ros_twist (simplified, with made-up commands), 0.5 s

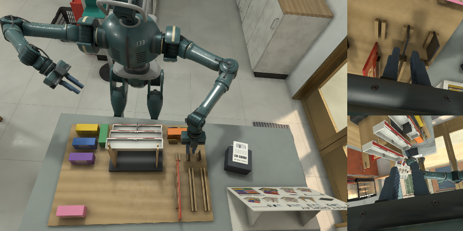R 395 -167 325, 17 77 -62, -98 22 0, 22. L 530 353 85, 26 2 -96, -9 100 0, 20. Base. Camera 982 207 1086, -54 4 -84, -6 99 9

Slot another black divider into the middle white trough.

right_twist: {linear: {x: 0.000, y: 0.000, z: 0.000}, angular: {x: 0.00, y: 0.00, z: 0.00}}
right_gripper: {position: 0.022}
left_twist: {linear: {x: 0.003, y: -0.001, z: -0.034}, angular: {x: 0.02, y: 0.02, z: 0.00}}
left_gripper: {position: 0.020}
cmd_vel: {linear: {x: 0.000, y: 0.000}, angular: {z: 0.000}}
